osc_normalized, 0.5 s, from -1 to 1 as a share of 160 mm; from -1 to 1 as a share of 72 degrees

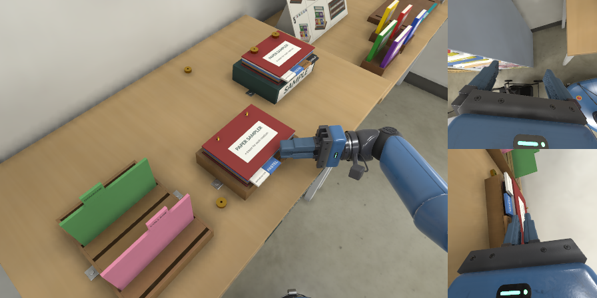R 379 -375 84, 90 43 -10, 13 -4 99, 12. L 404 316 241, 62 19 -76, -40 -76 -51, 94. Base. Camera 342 40 611, 25 -54 -81, -90 -44 2

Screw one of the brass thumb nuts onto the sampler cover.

[0.012, 0.013, 0.159, -0.027, 0.031, 0.000, 0.74, 0.000, 0.000, 0.000, 0.000, 0.000, 0.000, -1.00, 0.000, 0.000, 0.000]
